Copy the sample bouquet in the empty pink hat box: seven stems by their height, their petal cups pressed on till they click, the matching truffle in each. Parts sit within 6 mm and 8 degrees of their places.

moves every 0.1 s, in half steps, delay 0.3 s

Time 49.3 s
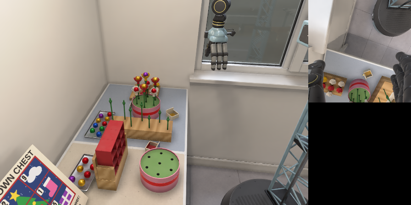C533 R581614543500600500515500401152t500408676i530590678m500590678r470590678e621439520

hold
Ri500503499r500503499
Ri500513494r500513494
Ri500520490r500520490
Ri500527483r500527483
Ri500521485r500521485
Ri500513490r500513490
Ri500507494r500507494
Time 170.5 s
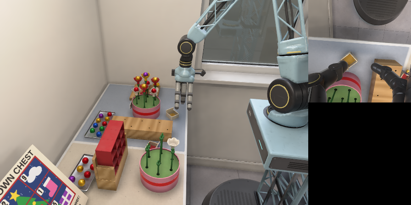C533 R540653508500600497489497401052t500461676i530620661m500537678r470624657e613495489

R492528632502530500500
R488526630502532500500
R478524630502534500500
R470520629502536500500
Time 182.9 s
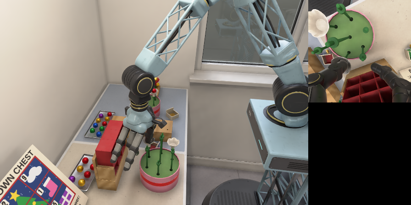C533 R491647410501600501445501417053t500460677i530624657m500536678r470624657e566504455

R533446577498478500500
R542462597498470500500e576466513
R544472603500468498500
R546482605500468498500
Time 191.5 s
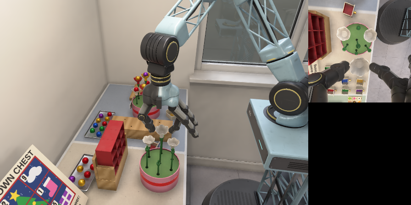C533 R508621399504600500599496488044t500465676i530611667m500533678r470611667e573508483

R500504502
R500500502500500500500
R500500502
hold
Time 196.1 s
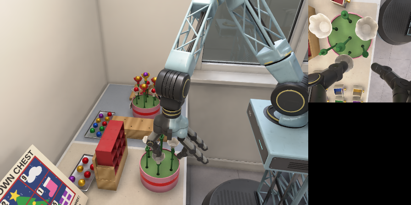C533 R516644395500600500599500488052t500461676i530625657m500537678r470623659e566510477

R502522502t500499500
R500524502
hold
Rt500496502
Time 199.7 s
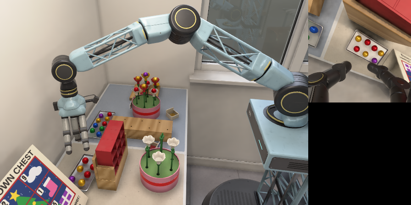C533 R425648426503600491529490405035t500469676i530625657m500528678r470623658e529552472

R502544500
R502572500
R502584500
R504592500e484544512
R502592500
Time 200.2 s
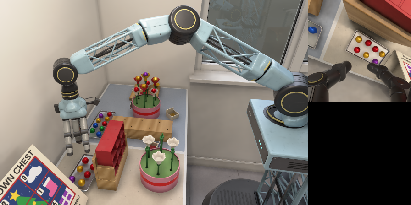C533 R425653427503600491529491405035t500469676i530625657m500528678r470623658e528553472

R502584502
R500570500
R502554500
R500540500
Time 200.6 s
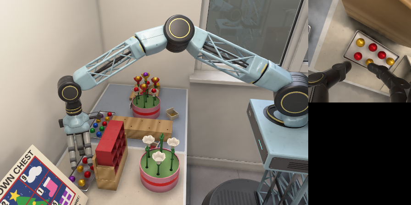C533 R425671427503600491529490405035t500469676i530625657m500528678r470623658e524562473

R502522500
R500506500
hold
hold
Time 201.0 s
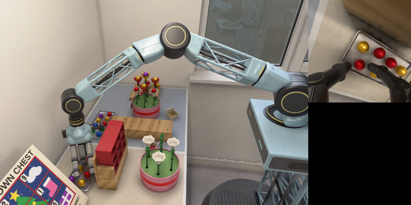C533 R426684427503600491529490405035t500469676i530625657m500528678r470623658e522568473

R498500498
R498500496t500502500m500499500
Rt500505500m500495500
Rt500508500m500492500
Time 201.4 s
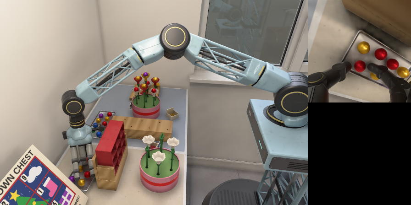C533 R425685427503600491529491405035t500469676i530625657m500528678r470623658e522568473

R500498500t500505500m500495500
Rt500505500m500495500
Rt500502499i500499500m500497499r500501499
Rt500503499i500495504m500494498r500498502
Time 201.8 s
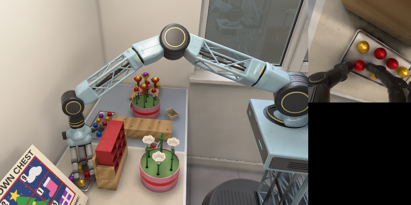C533 R425685426503600491529491405025t500474676i530625657m500523678r470623658e522569473

Ri500493506r500495504
R500496500t500505499i500493506m500493498r500494505
R500474500i500492506r500495504
R500444500i500492506
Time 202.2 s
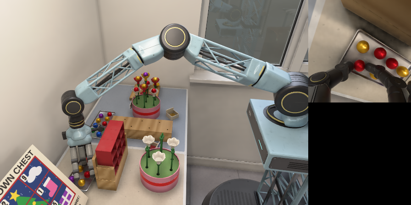C533 R425685426503600491529491405024t500475676i530621659m500522678r470621660e522569473

R496408500500498500500i500492505r500499500
R492384500e516454496
R482370496502496500500i500495503e514456486
R478366492e510460476
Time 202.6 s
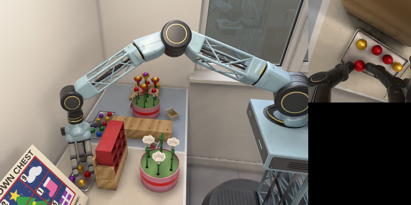C533 R425677426502600491529491405023t500476676i530612667m500522678r470613667e523565473

R492366484e514454476
R516370482502498500500
R556388483
R590410482
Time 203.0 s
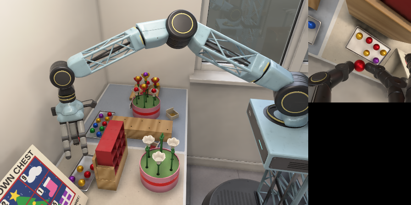C533 R422650425502600492531491405023t500476676i530606670m500522678r470608670e526556470

R616436486500498498500
R630454490e589404536
R636470490e593412534
R638480493e596416524
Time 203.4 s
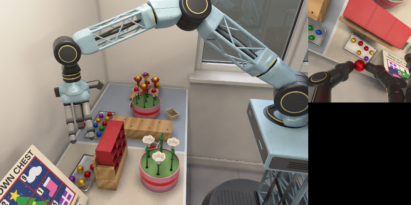C533 R435628421501600493532493406023t500476676i530606671m500522678r470608670e536538471

R638486493e598420516
R638488493e598426508
R640492495500498498500e600430500
R640494495e602434492
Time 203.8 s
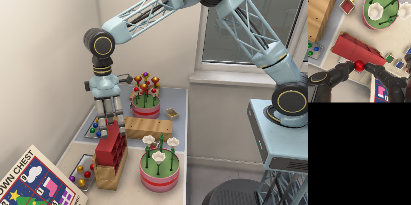C533 R463622419501600493533493406023t500476676i530606671m500522678r470608670e556518476

R640496493500498498500e604438482
R638500493502496498500e606442474
R630508492502494498500e599450466
R616518494504494498500
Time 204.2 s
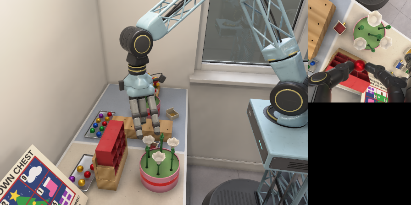C533 R492620418501600494534494406023t500476676i530606671m500522678r470608670e578502476

R580532495504494498500
R542538497502494498500
R512528500500496498500
hold
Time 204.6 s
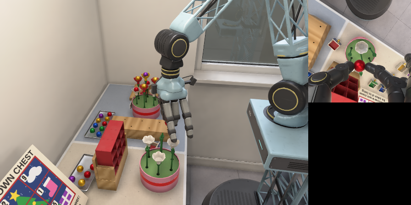C533 R518623416500600497537497407023t500476676i530606671m500522678r470608670e600491468

R502500500
hold
R500500500
hold
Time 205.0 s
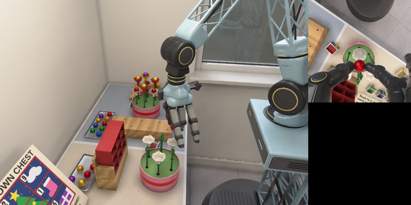C533 R521627416501600497540497408023t500476676i530606671m500522678r470608670e600490467

R500512498t500503499m500495499
R500536498i500502499m500496499r500507495
R500556500i500504497r500508494
R500560498t500502499i500505497m500496499r500508494
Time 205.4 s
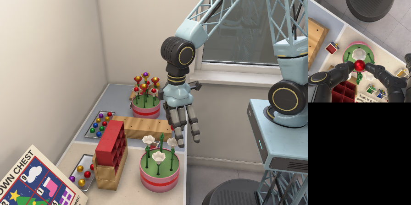C533 R521628416501600497540497408023t500476676i530606671m500522678r470608670e600490467

R502554500i500506496m500497499r500507494
R502540500i500505497r500507494
R500524500t500501500i500501499m500498500r500503498
R500510500t500501500i500497502m500499500r500499501
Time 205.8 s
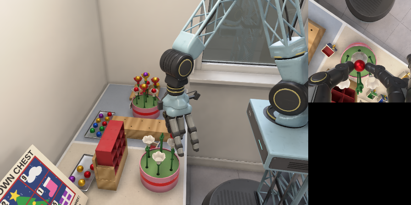C533 R521639416501600497540497408023t500476676i530610668m500522678r470612667e592494469

Rt500499500m500501500
hold
R502500500t500499500m500501500
Rt500498500m500501500
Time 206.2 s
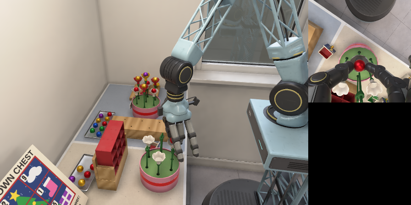C533 R521643416501600497540497408025t500475676i530611667m500523679r470613667e588496470

R500500500i500506496r500506496
Rt500499500i500510492r500507494
Ri500511491r500506495
Ri500509493r500505496
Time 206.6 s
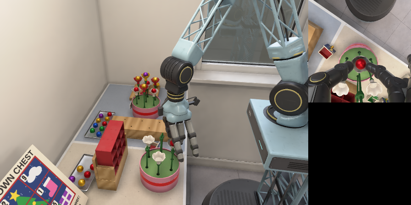C533 R521643416501600497540497408027t500474676i530610668m500524679r470612667e588496470

Rr500506495
Ri500503498r500505496
Rr500505496
R500486500t500498500m500502500r500505496
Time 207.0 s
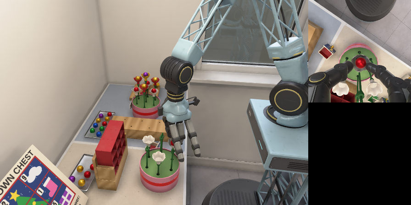C533 R521643416501600497540497408028t500473676i530623658m500524679r470616664e588496470

R500462500t500496500m500504500r500505495
R496440496502516500500
R486430488502544500500
R468434473502566500500
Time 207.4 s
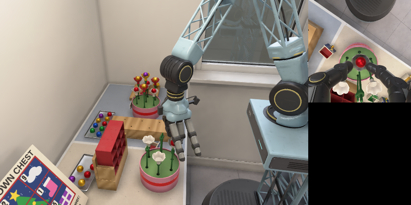C533 R521641416501600497540497408030t500472676i530625657m500525679r470621660e589495470

R453448463504574500500
R441462457504574498500
R433472455502570498500e448516481
R429478455502566500500e440520483
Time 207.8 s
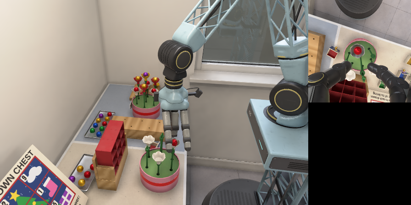C533 R517628412500600498506498400036t500469676i530625657m500528679r470624657e597490462

R427484457502566500500e436524479
R419488453502568500500
R413494452502570500500
R403500452502576500500
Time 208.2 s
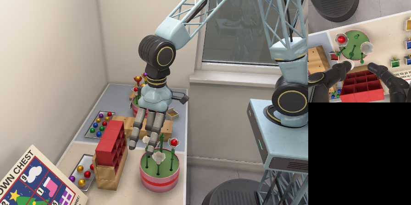C533 R502622403501600500457501410036t500469676i530625657m500528679r470624657e588493456

R397506454502582500500
R391514458502588500500
R389522466502590500500
R390532474502590500500e417564456
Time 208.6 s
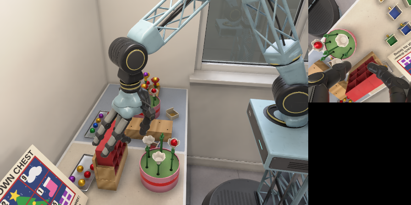C533 R484621393503600501416503445036t500469676i530625657m500528679r470624657e572500450

R394540484500592500500
R400550498500592500500
R406560510498592500500
R414572526498590500500
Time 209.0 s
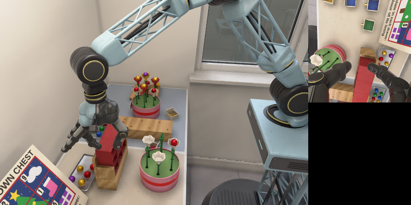C533 R461626386505600500400505508036t500469676i530625657m500528679r470624657e554512439

R421584545498590502500
R437596559498584502500
R453604569498572502500e464552519
R471608573498554502500e469544527
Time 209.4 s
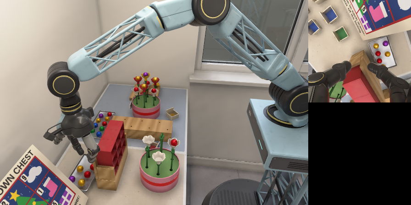C533 R442639389506600496427507568036t500469676i530625657m500528679r470624657e539527432

R485606570500534502500e473540530
R495588552e480532524
R501570530500496502500
R502540514500490504500
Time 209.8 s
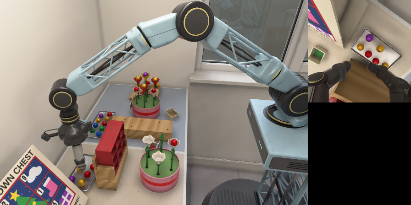C533 R433661402504600493466508594036t500469676i530625657m500528679r470624657e531539434

R502518506
hold
R500498500500500500500
hold
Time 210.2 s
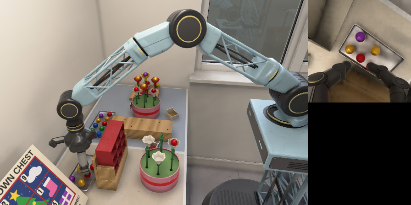C533 R432674407503600493465508594036t500469676i530625657m500528679r470624657e527545438

hold
R500492502506498496500
R498478504514496488500
R498486498520492482500
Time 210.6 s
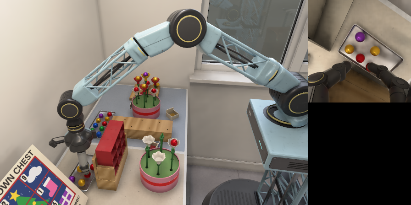C533 R432673407503600493465507593036t500469676i530625657m500528679r470624657e527545438

R498510488522492482500
R498522488516494488500
R500512492508496494500
hold
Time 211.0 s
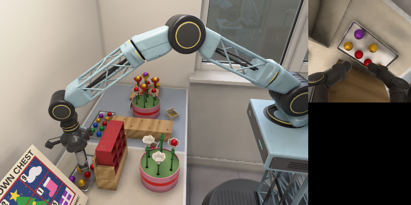C533 R432671408511599503462501593036t500469676i530625657m500528679r470624657e525548433

hold
hold
hold
R500516500
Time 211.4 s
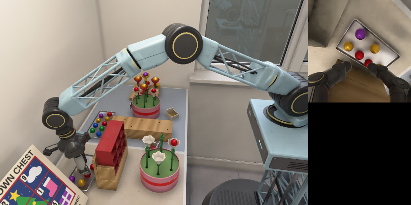C533 R432673406515598509460498592036t500469676i530625657m500528679r470624657e523554427

R498530500
R498542500
R500540500
R502536500
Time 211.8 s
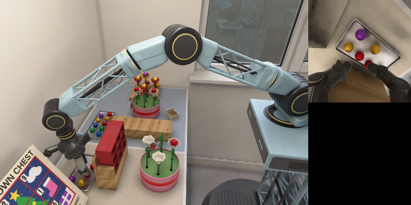C533 R432675406515598509460498592036t500469676i530625657m500528679r470624657e522555427

R500530500
R500516500
hold
hold
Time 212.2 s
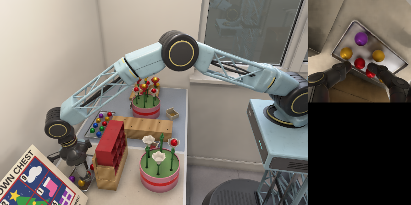C533 R432683406515598509460498592036t500469676i530625657m500528679r470624657e520560427

Rt500503499m500497499
Rt500506500m500494500
Rm500494500
Rt500505500m500495500
Rt500505500m500494500
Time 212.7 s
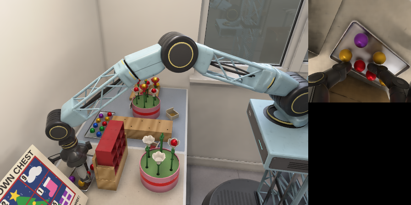C533 R432685406515598509460498592033t500471676i530625657m500527678r470624657e520561426

Rt500502499m500496499
Rt500504498i500497503m500493497r500496504
Ri500494505r500494505
Rt500505499i500492506m500492498r500492506
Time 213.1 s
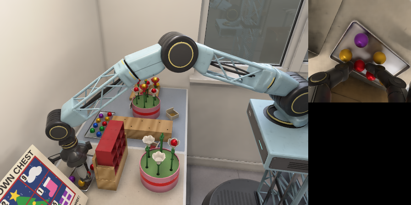C533 R432685406515598509460498592024t500475676i530625657m500522679r470624657e520561426

Ri500493505m500493498r500492506
R500496500t500505499i500492506r500492505
R500474500i500492505r500494505
R500446500502502500500i500492505r500494504
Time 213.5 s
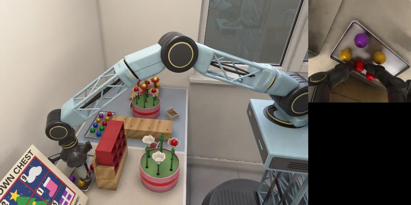C533 R432685406515598509460498592023t500475676i530617663m500521678r470617663e520561426

R500412502500508502500r500494504
R498388502500514502500
R498372510498518504500i500498501e530436517
R500368514498522504500e534434519
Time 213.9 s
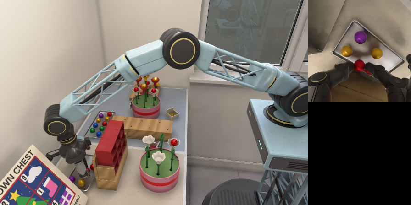C533 R432677406515598510461497592023t500475676i530608669m500521678r470609669e521558426

R512370522498526504500e542426519
R528374525500530502500e550420523
R550388525500532504500e561410529
R566402525500532504500e576404527
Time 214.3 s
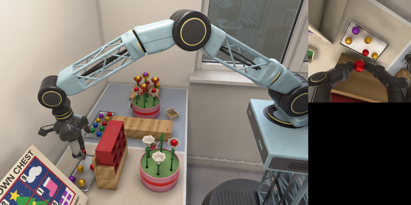C533 R432651409512599506475497597023t500475676i530606670m500521678r470606670e528544429

R582420523500532504500
R592436520500532504500
R602452518500534504500
R612464516500536504500
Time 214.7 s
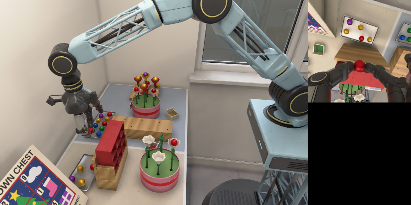C533 R443629414510599503498497600023t500475676i530605670m500521678r470606670e541525434

R620478512500536504500
R626492510502538504500
R628504508502540504500
R622520506504540504500
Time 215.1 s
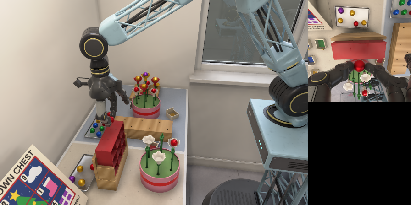C533 R465620417506600501523498597023t500475676i530605670m500521678r470606670e562506435

R604532504504536504500
R568540501504528502500
R534536501502520500500
R510522500
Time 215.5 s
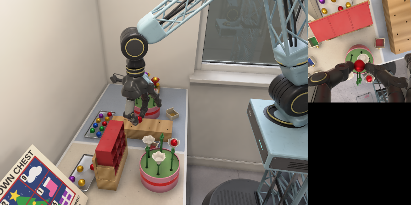C533 R491622419501600501550498587023t500475676i530605670m500521678r470606670e584493434

hold
R500500500500500500500
hold
hold
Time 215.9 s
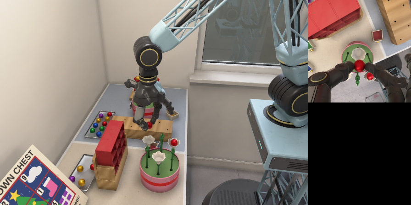C533 R497628419501600502560498580023t500475676i530605670m500521678r470606670e589491433

hold
R498522500
R494546498i500501500m500494499
R494562498t500504499i500503499m500495499r500502499
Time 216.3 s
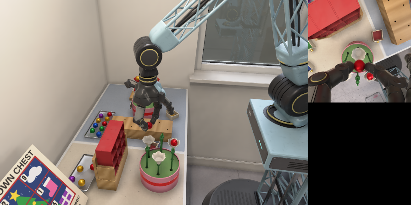C533 R497628419501600502560498580023t500475676i530605670m500521678r470606670e589491433

R498558500i500504498r500504498e464516503
R502546500t500503499i500504497m500495498r500505497
R502532502t500502500i500503498m500497499r500503498
R500518498t500501500i500499500m500499500r500499500
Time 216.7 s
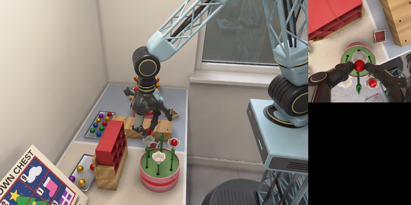C533 R496638418501600502560497580023t500476676i530608670m500522679r470607670e584493432

Rt500499500i500498502m500501500r500497502
hold
Rt500499500m500501500
Rt500499500
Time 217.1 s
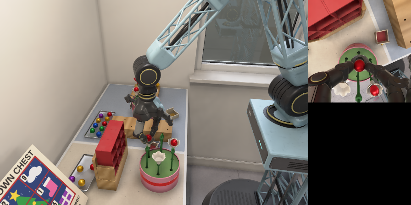C533 R497644418501600502560498580024t500475676i530610668m500523679r470609668e579495433

Rt500498500i500499500m500502500
Ri500504497r500504497
Rt500500499i500510492m500501499r500510493
Ri500513491r500513491
